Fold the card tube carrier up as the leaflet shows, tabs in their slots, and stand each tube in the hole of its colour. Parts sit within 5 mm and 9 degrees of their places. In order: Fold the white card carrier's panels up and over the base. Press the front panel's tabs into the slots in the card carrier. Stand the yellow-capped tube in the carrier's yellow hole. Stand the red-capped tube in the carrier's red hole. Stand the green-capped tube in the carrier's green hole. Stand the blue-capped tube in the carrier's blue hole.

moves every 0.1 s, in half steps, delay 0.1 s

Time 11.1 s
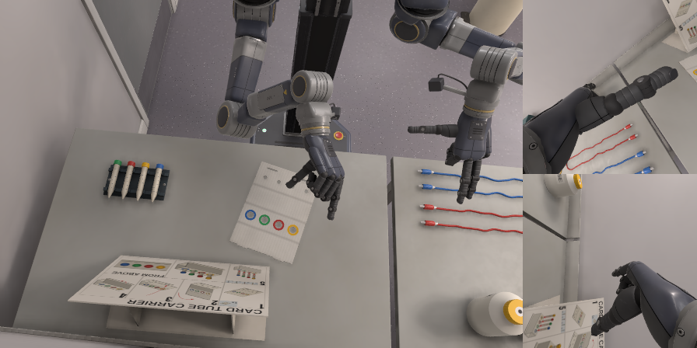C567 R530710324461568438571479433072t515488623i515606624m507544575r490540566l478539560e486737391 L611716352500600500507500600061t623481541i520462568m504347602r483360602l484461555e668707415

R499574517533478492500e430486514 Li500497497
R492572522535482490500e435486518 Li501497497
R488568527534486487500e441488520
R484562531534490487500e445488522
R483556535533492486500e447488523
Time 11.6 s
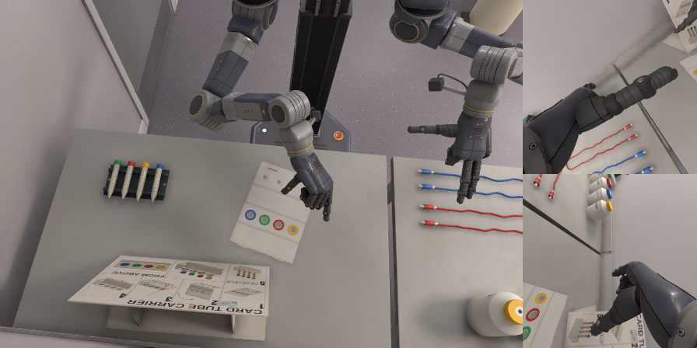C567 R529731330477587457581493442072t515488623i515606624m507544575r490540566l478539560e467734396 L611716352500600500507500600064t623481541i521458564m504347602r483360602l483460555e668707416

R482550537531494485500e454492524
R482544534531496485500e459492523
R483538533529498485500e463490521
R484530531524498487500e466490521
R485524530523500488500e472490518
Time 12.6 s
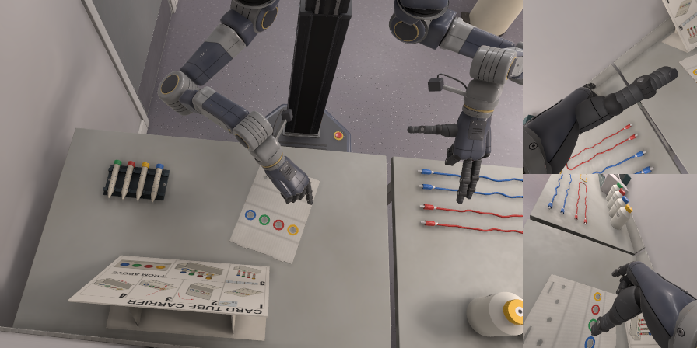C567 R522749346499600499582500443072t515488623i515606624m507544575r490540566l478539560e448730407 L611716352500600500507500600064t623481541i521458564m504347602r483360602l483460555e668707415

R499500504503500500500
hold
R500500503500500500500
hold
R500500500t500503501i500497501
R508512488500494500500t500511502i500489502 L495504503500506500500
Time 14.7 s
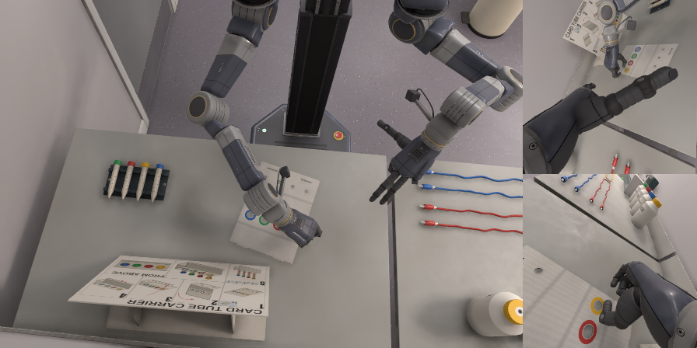C567 R531783327500600500594500466015t517525606i517567607m506543574r490540566l479539560e466739399 L589741354510599502578491561064t623481541i521458564m504347602r483360602l483460555e661723408

L466534506504534495500
Rm499500500l500501500 L466534506503534497500e478506479
L466536506503536497500
L466534506501536496500
Rr500500499 L465534507501536496500
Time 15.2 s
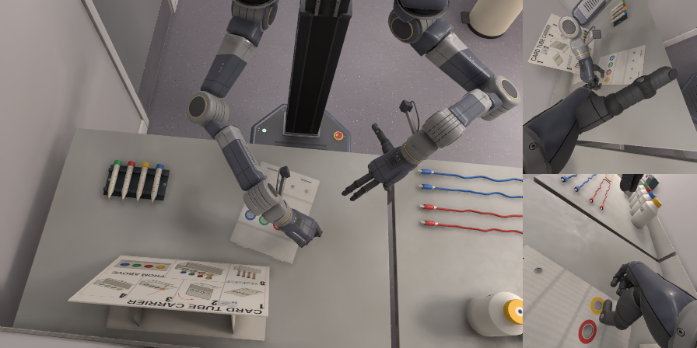C567 R531783327500600500594500466015t517525606i517569607m506544574r490540567l478539559e466739399 L580751355515599500594486531064t623481541i521458564m504347602r483360602l483460555e655727402

L465536507503536497500
L466538506503534497500
L466538506503534497500
L464544509501536496500
L463550510501536496500e465508476
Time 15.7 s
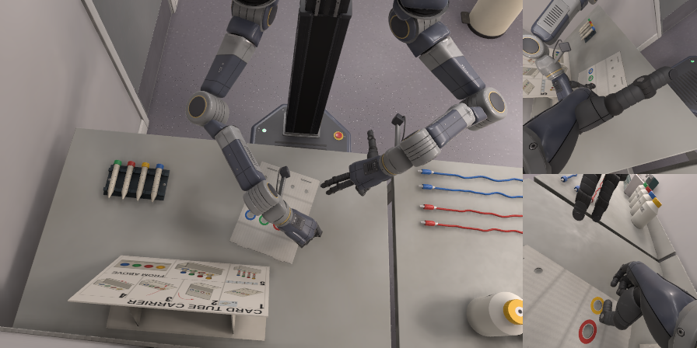C567 R531783327500600500594500466015t517525606i517569607m506543574r490540566l478539559e466739399 L571761356518598497598482498064t623481541i521458564m504347602r483360602l483460555e647730396

L460560510503532497500e464512480
L458568512503528497500e462520483
L466562513500522497500
L477546512498514499500
L488526508500508500500
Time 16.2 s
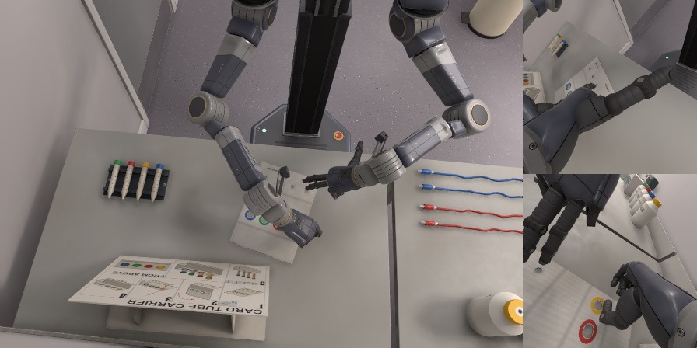C567 R531783327500600500594500466015t517525606i517569607m506543574r490540566l478539559e466739399 L561778358520598493593479470064t623481541i521458564m504347602r483360602l483460555e638734391

hold
hold
hold
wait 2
R499498504 L502498501
hold
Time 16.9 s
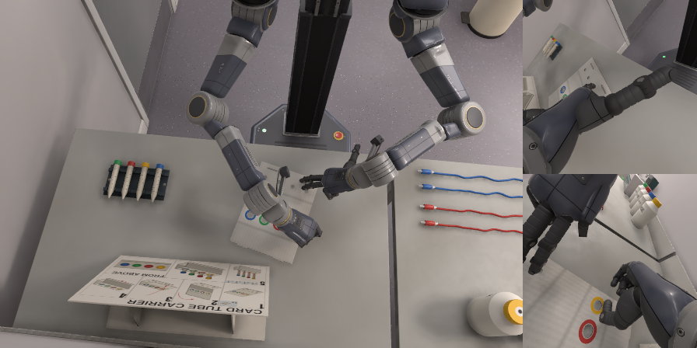C567 R531783327500600500594500466015t517525606i517569607m506543574r490540566l478539559e466739399 L559781359520598493592479466064t623481541i521458564m504347602r483360602l483460555e636736391

L502498501
hold
hold
R502518501 L500514503
R503538503 L502530504
R502538504 L503534503
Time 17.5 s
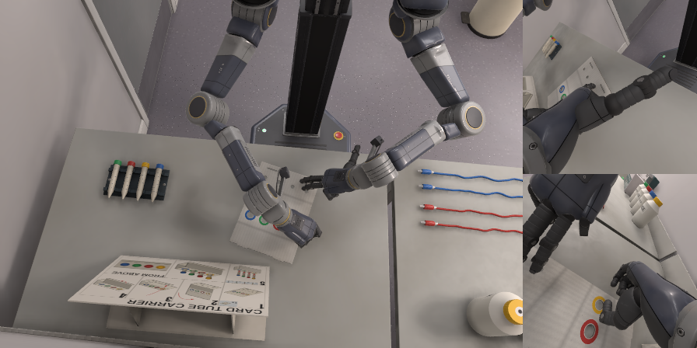C567 R531786327500600500594500466015t517525606i517569607m506543574r490540566l478539559e466740399 L560783359520598493592479466064t623481541i521458564m504347602r483360602l483460555e636737392

R500524503 L504528501
R499512502 L504524501
L504528501m499503504
L502524501
Lm499504505r499505505
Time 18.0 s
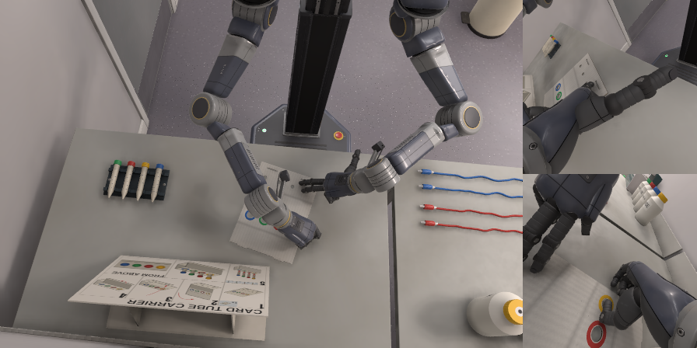C567 R531791327500600500594500466016t517525606i517569607m506543574r490540566l478539559e467742400 L561789358515599493593483467066t623481541i521458564m505343596r483357599l483460555e637741394

Rt501500500 Lm499505507r499508508
Lm498505507r499509509
Rt501504500i500496500 Lm498506508r499510509
Rt500505500i500495500 Lm497510511r499511510
Lm497508510
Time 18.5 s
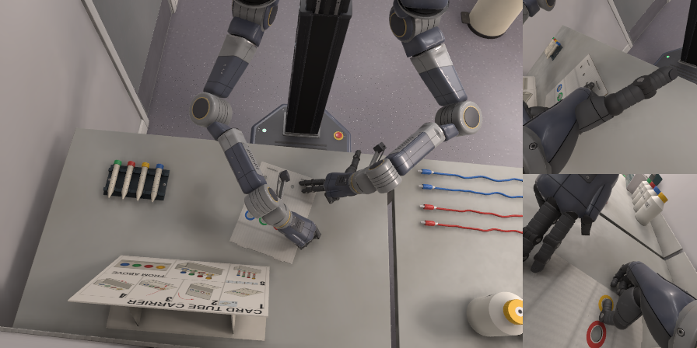C567 R531791327500600500594500466013t517527606i517567608m506543574r490540566l478539559e467742400 L560789358513599493593485466065t623481541i521458564m504344599r483359601l483460555e637742395

Rt500498500i501495500 Lr499510509
R500502500i501495500 Lr500509507
Ri501495500 Lm498502503r500507506
Ri500495500 Lm499499498r501506505
Ri500495500 Lm499496495r501505504
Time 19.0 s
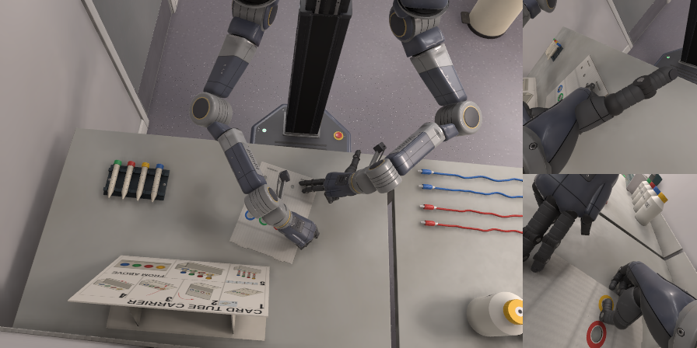C567 R531791327500600500594500466010t517527606i519560608m506543574r490540566l478539559e468742400 L560789359513599493593486466065t623481541i521458564m504345600r483360602l483460555e637742395

Rt500501500i500498499 Lm499496494r501505504
Rt501505499i501497498m500500498r500501498l501500499 Lm499496494r501506506
Ri501496497m501500497r500500497l501500497 L500512503499498486500m500496494
Rt501506498i501494497m501500497r500500497 Lr500506507
Ri501492497m500500497r500500497l500500498 Lm500499499
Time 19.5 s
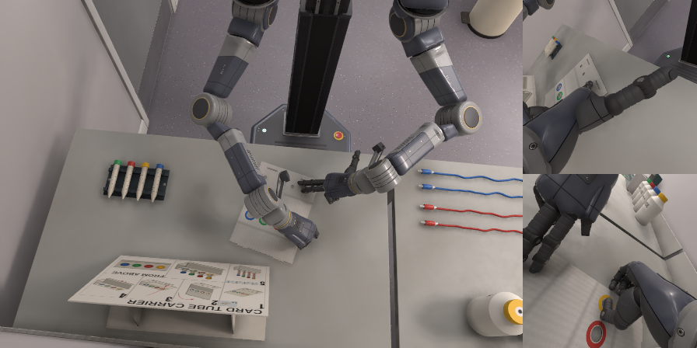C567 R531791327500600500594500466008t517529607i519560608m506543572r490540564l479539557e467742400 L560789358514599493593484467067t623481541i521458564m504339592r484357599l483460555e637742395

Rt501505497i501491496m500500497r500500497l500500498 Lm500504506
Rt501506496i501490495m500500497l500500498 Lm500505508
Lm501506508
Rt502507496i502489494m500500497r500501498l500501498 Lm501508510r500505504
Lm501508510r500504504
R500500500t502508495i502488494m500501498r500501498l500501498 Lm501510511
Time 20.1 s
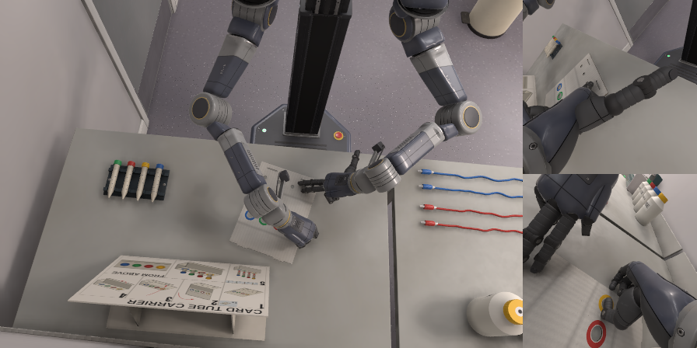C567 R531791327500600500594500466007t517530607i518561608m507543567r490540560l479540554e467742400 L560789358514599493593484467066t623481541i521458564m504342596r484357600l483460555e637742395

R499496502496500502500 Lm501510511
R500488503492500504500t502509495m500501498r500501498l500501498 Lm501510511
R500480503487502502500i503487493e484496507
R500476506483502504500e478494510
R499474507479500509500t502509494r499501499 Lm500509510
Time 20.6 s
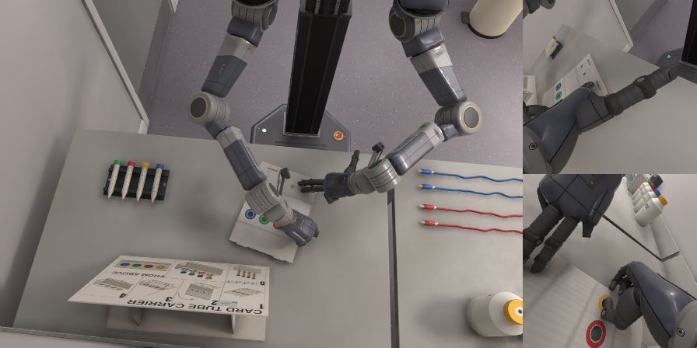C567 R531789327498600494594500466007t517530608i518560609m507545564r490542557l478541551e465742401 L560789358514599493593485467066t623481541i521458564m505343597r485357600l483460555e637742395

R501472511477500509500t501508494i501488493m500500499 Lm500508510
R506468515474500509500t500509494
R506464518471500509500 Lm499508510
R507464522470500511500i501487493 Lm499510511
R509468523468500513500 Lm499510511
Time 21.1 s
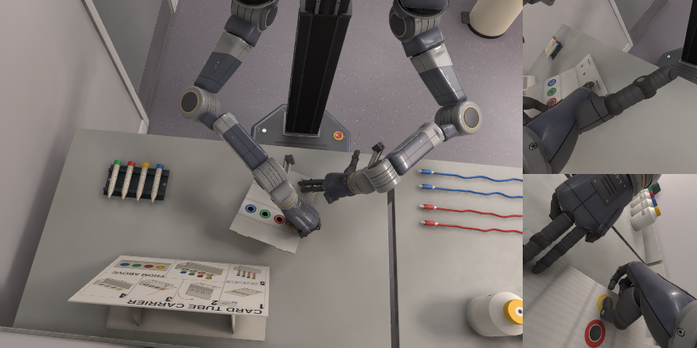C567 R531781329490595471594500466007t518530608i520560609m507545563r490542556l478542551e459742406 L560789358514599493593485467066t623481541i521458564m505342596r485357600l483460555e637742395

R509470526468500513500
R511472527468500513500e487508515 Lm499510511
R511476530468500513500
R511478530470500511500
R511482530473498511500 Lm499509510
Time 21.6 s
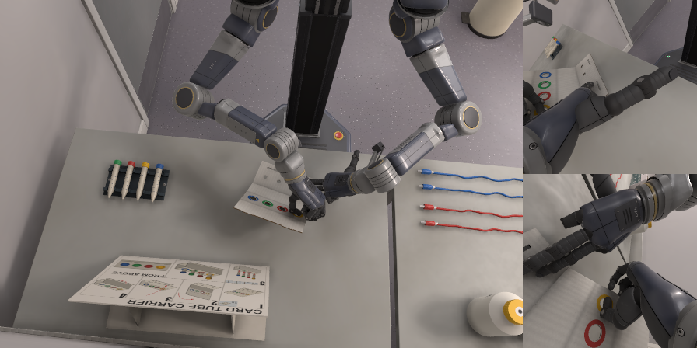C567 R533772334480580444594500465007t518530608i520560609m507545563r490542556l478542551e455745411 L560789359514599493593485467066t623481541i521458564m504343597r485357600l483460555e637742395

R509484529474498512500
R507490522479500509500 Lm499508510
R504494514488500505500 Lm499507509
R502500504499500502500 Lm500507509
R497504495510500498500 Lm500510511
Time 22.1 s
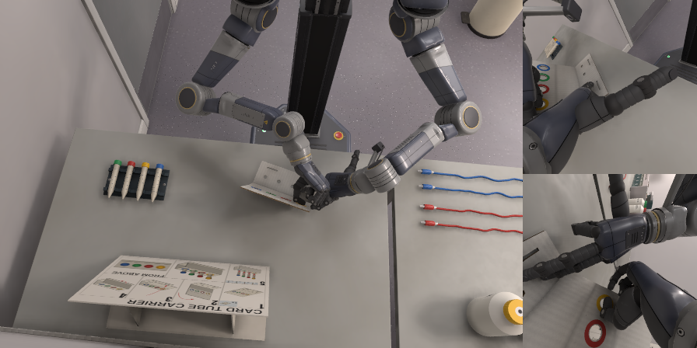C567 R535768339474565428594499466007t518530607i520560610m507545563r490542556l478542551e455751416 L560789359514599493593485467066t623481541i521458564m504342596r485357600l483460555e637742395

R493510484521500494500
R491514477526500491500
R489520475530500489500 Lm500510511
R489522475533498489500e499466473
R491524477533498489500e502468473 Lm500509511
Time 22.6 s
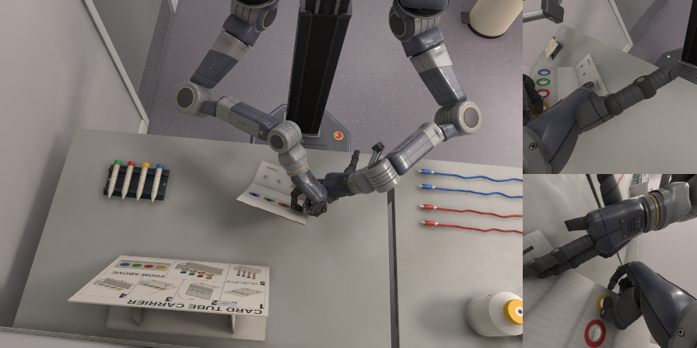C567 R533771335479578442594500465007t518530608i520560610m507545563r490542556l478542551e455746412 L560789359514599493593485467066t623481541i521458564m504343597r485357600l483460555e637742395

R491524479530500489500 Lm500509510
R494520485523500491500
R496514492515500494500 Lm500510511
R498508496507500498500 Lm500509510
Lm499508510
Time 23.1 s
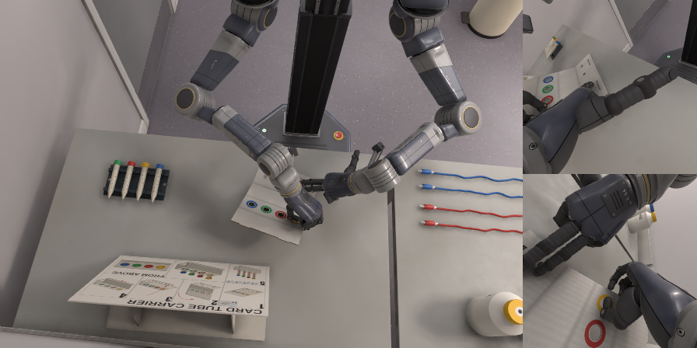C567 R532777330487592463594500466007t518530608i520560609m507545563r490542556l478542551e456741407 L560789359514599493593485467066t623481541i521458564m505343597r485357600l483460555e637742395

Lm499507509
Rt501509494i500488493
Rt501507495i500490494 Lm499510511
Rt501502498i500497498
Rt501499500i501500500
Rt500497500i501502500 Lm500510511
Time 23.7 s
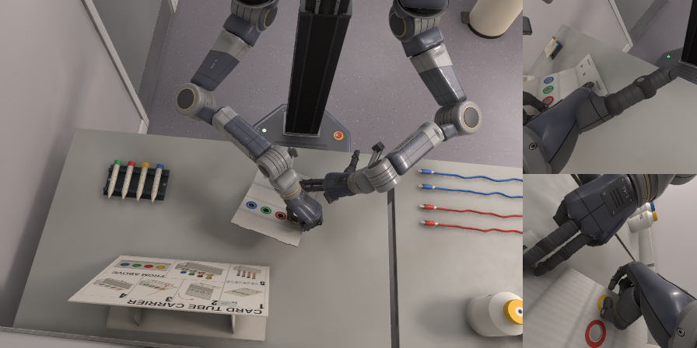C567 R532778330487592464594500466007t518531607i519560609m507545563r490542556l478542551e456741406 L560789359514599493593485467066t623481541i521458564m504343597r485357600l483460555e637742395

Rt500496500i501504500 Lm500509511
Rt499493501i499509500m500499503r500499502l500499502 Lm500509510
Rt499497500i498507499m500499506r501497503l500499503 Lm500509511
Rt499499499m500500506r500499506l501498506 Lm500510511
Rt499501499i498500499m500500506r500499504
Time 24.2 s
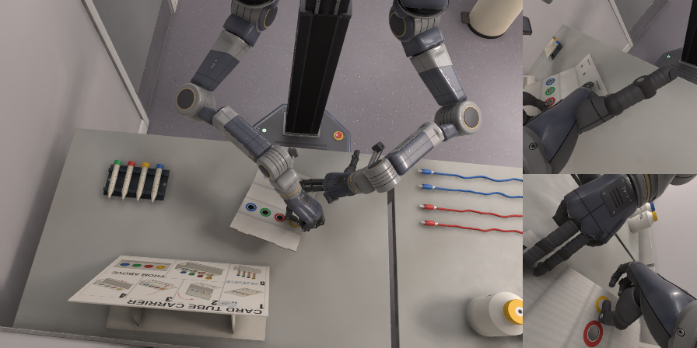C567 R532778330487592463594500466017t518524608i519568609m507544566r490541558l478541553e456741406 L560789359514599493593485467066t623481541i521458564m504343597r485357600l483460555e637742395

Rm500500506l500500503
R500496503r500500502l500500502
R502480507501500498500r500500502
R500464506503502497500r500500502 Lm500509510
R492458485508510494500r500500502l501500501
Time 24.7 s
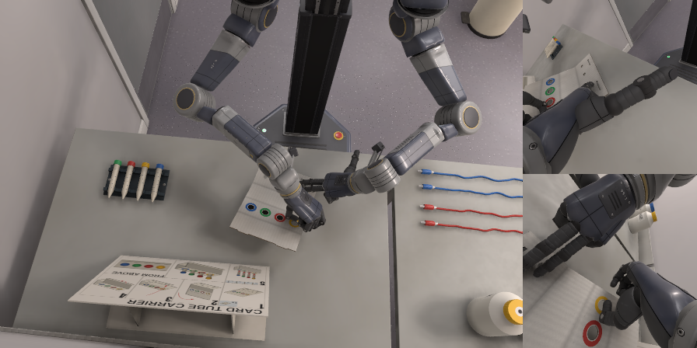C567 R532776331487592464594500466016t517525607i517568608m507544574r490540563l478539558e456740406 L560789359514599493593485467066t623481541i521458564m504343597r485357600l483460555e637742395

R482460459515518492500r500500502 Lm500508510
R475462440519522487500e520462464 Lm500507509
R473466433520524486500e524458463
R473468435520524486500 Lm500510511
R477470441519522487500
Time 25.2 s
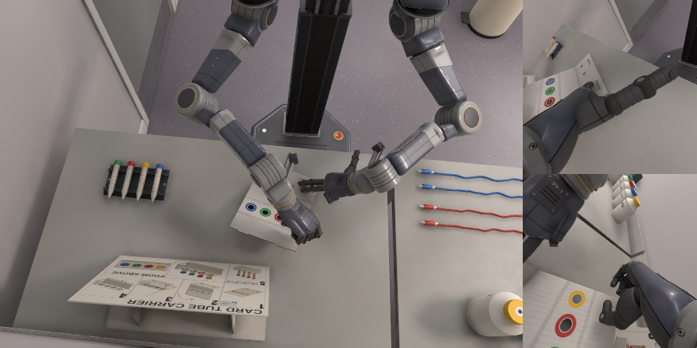C567 R527766320491597479587497451016t517525607i517568608m507544574r490540566l479539559e460732399 L560789358514599493593484467066t623481541i521458564m505342596r485357599l483460555e637742395

R481476455513518490500 Lr499504504
R486484470508512494500
R493492486
hold
R500500500500500500500 Lm499509510
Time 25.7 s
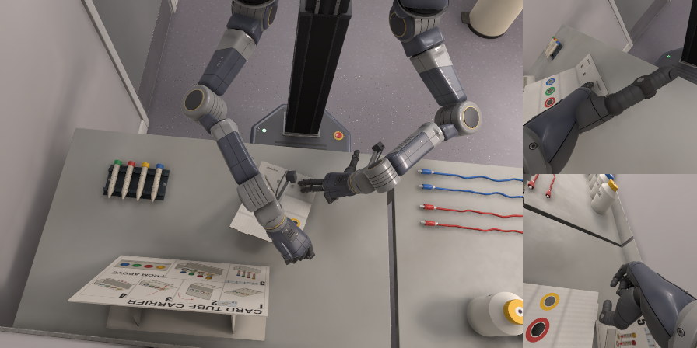C567 R523761309497600491579497439016t517525607i517568608m507544574r490540566l479539559e466726393 L560789359514599493593485467066t623481541i521458564m504343597r485357600l483460555e637742395

Lm499508510
Lm500508509
hold
Lm500509511
R499500502 Lm500508510
hold
Lm500510511
Lm501510511
hold
Lm501510511
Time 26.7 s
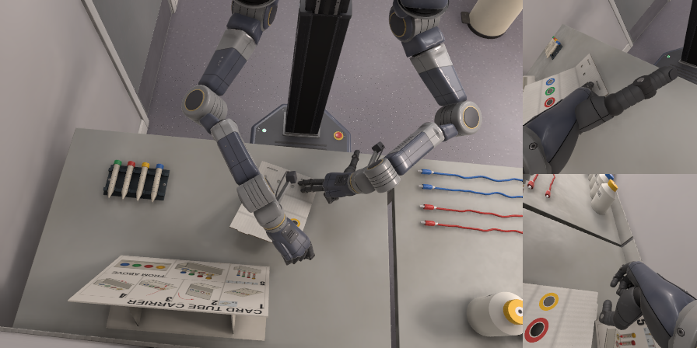C567 R523761309497600491579497439016t517525607i517568608m507544574r490540566l479539559e466726393 L560789359514599493593485467066t623481541i521458564m504343597r484357600l483460555e637742395

Rt500500501i499501502
Rt501495508i498508510
Rt501481516i498522516 Lm500509510
Rt500470515i499529513 Lm500508510
Rt500470507i500523505
Rt499483501i501513499 Lm500508510
R499500502t498492498i501506498 Lm500510511
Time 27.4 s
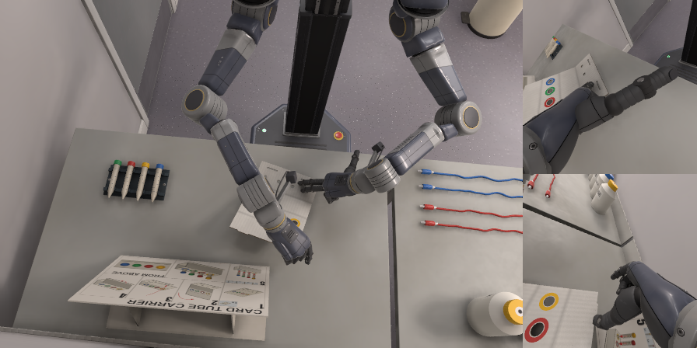C567 R523761309497600491579497439061t517496625i515600625m507544574r490540566l479539559e466726393 L560789359514599493593485467066t623481541i521458564m504342597r484357600l483460555e637742395

Ri500503499
hold
R500500500 Lm500510511
hold
R501500493501506498500 Lm500511512r500504504
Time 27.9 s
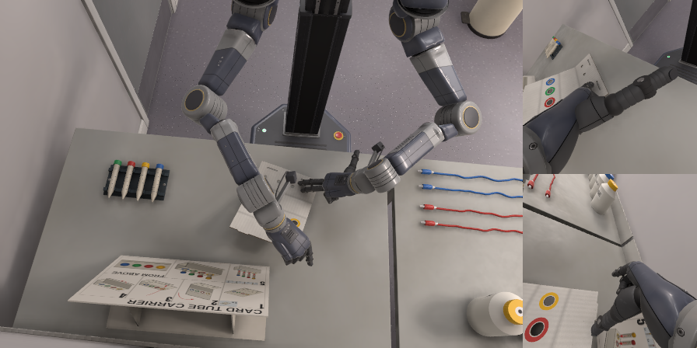C567 R523761309497600491579497439072t515487623i515605624m507544574r490540566l479539559e466726393 L560789359514599493593485467066t623481541i521458564m504343597r484357600l483460555e637742395

R502502476504514498500
R504508459508520496500 Lm500510512
R504512449510526495500 Lm500509511
R502522454507524495500
R501534472504516498500 Lm500512513
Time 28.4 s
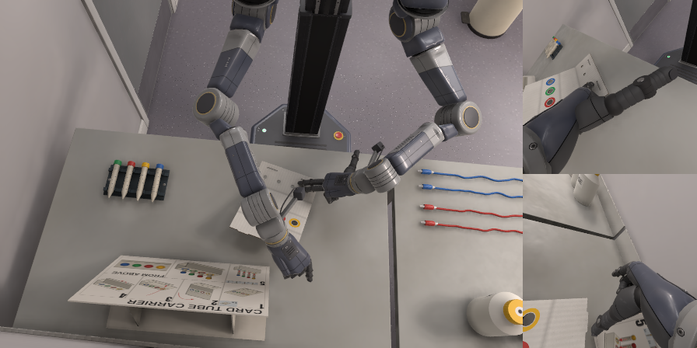C567 R524763300499600498568499426072t515488623i515605624m507544574r490540566l479539559e474723389 L560789359514599493593485467066t623481541i521458564m504343597r485357600l483460555e637742395

R501534496501510498500
R504522517500508500500 Lr500505504
R506492534499512502500e463506513 Lm500512513
R511454546500518500500 Lm500512513
R513432556500524500500
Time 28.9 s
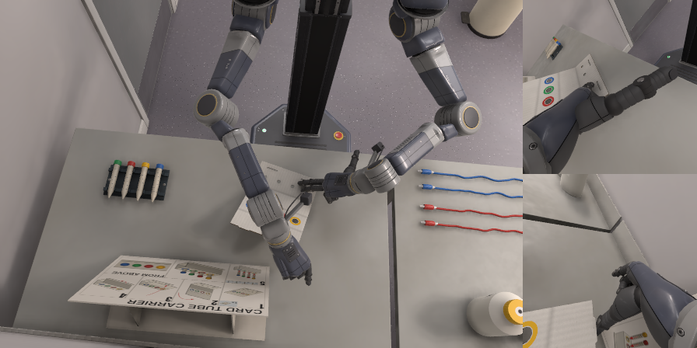C567 R525767302500600499558500419071t514488623i515605624m507544574r490540566l479539559e474725390 L560789359514599493593485467065t623481541i521458564m505343598r485359600l483460555e637742395

R512430563500530500500
R511440567501534498500 Lm500512513r500504504
R511448570501536498500t502499500
R513458571500536500500e479478506 Lr500505504
R513468574500538500500t502498499
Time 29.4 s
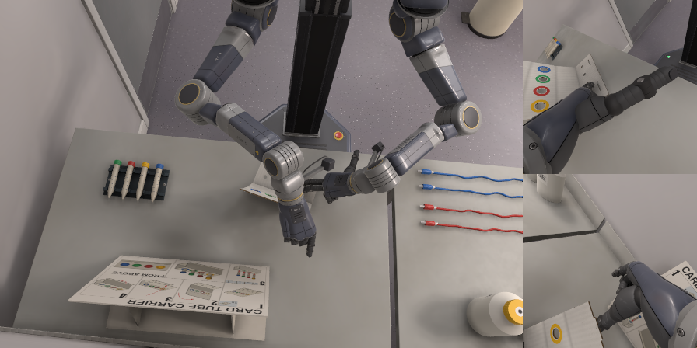C567 R528750319500600499532499405070t514489623i515605624m507544574r490540566l479539559e462721394 L560789359514599493593485467065t623481541i521458564m504343598r485359600l483460555e637742395

R512478576501538498500t502498499
R512484576501538498500
R512492576503538500500e508492494
R512498578503538500500t502498499e513492490
R514506580502536501500t502497498e520500488
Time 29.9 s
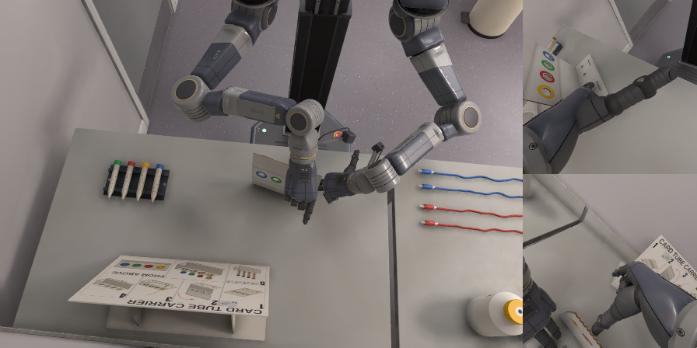C567 R531745340500600499497499400071t515489623i515605624m507544574r490540566l479539559e460718394 L560789359514599493593485467065t623481541i521458564m504343598r485359600l483460555e637742395

R514516580502536501500t502495498e524502487
R513528577503534500500t501496498e522488487
R514540573503528500500e519478487
R515552565503520500500e515474489
R517564557e513468490
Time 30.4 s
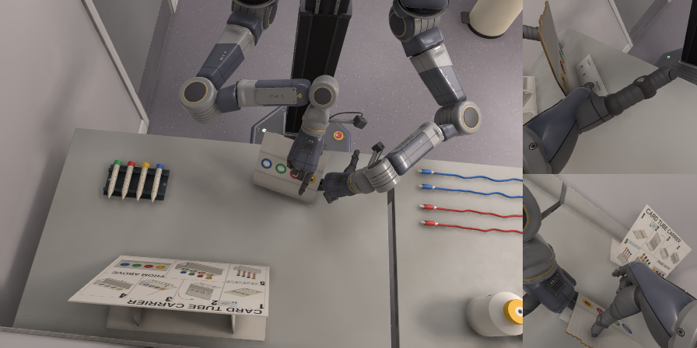C567 R534752360500600499468499405072t516487622i515605624m507544574r490540566l479539559e465715391 L560789359514599493593485467065t623481541i521458564m504343597r485359600l483460555e637742395

R516572543500502500500t500497499e512480492 Lm502512513
R511580530e512508495
R506574515t500497499 Lm503512513
R497562497497500500500
R493544489492500504500 Lm502512514
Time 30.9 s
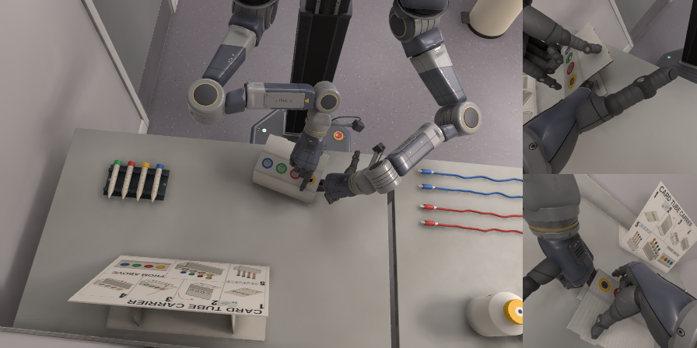C567 R537771368500600499465499406075t515485621i515605624m507544574r490540566l479539559e468714389 L560790358513599494593485467066t623481541i521458564m505341595r485356597l483460555e637742396

R493528489485500506500 Lm501512514
R495516488479500509500
R495508488478500507500 Lm500512514
R493506486478502507500t500503501e516496493 Lm499512514
R493504486478502507500
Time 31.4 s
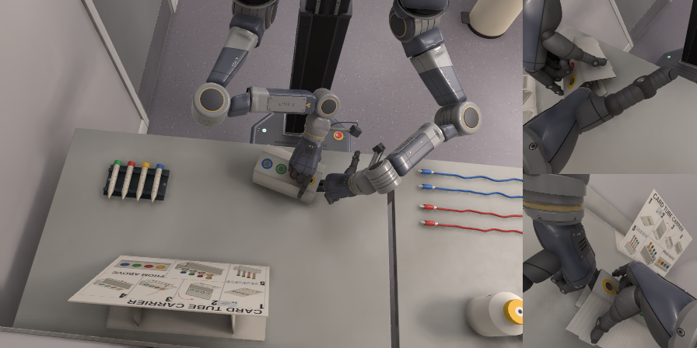C567 R536776365495599485466485407079t515480619i515606624m507544574r490540566l479539559e471717389 L560790358513599494593485467067t623481541i521458564m505341594r485356597l483460555e637742396

R491502482481500507500 Lm498512514
R488502477485500506500
R486500473488500505500 Lm498512514
R486500470 Lm498512514r500507507
R488500474 Lr500506506
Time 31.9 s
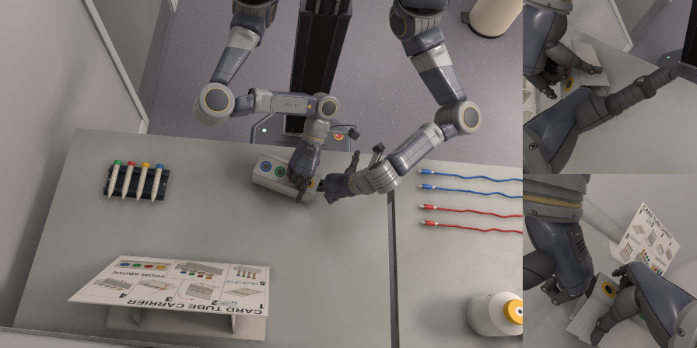C567 R534777360491596474467472410081t514478617i515606624m507544574r490540566l479539559e473716388 L560790358514599494593485467066t623481541i521458564m504341595r485356597l483460555e637742395

R490500484496502502500
Lr500505505
Lm499512514
L502510504m500512514
Lm501512514
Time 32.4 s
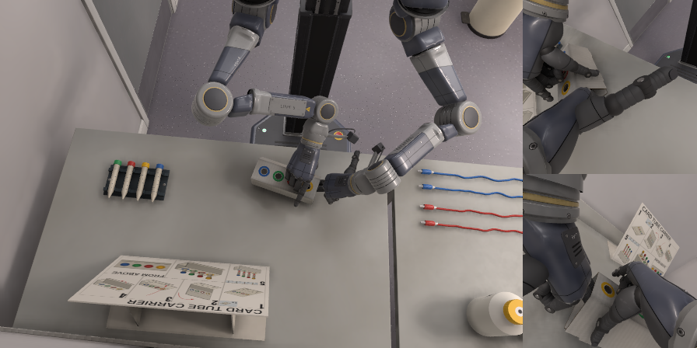C567 R533777357490596473467471410081t514478617i515606624m507544574r490540566l479539559e472715388 L560790358514599494593485467066t623481541i521458564m503341595r484357597l483460555e637742395

Lm502512514
Lm503512514
Lm504512514
Lm505512514
hold
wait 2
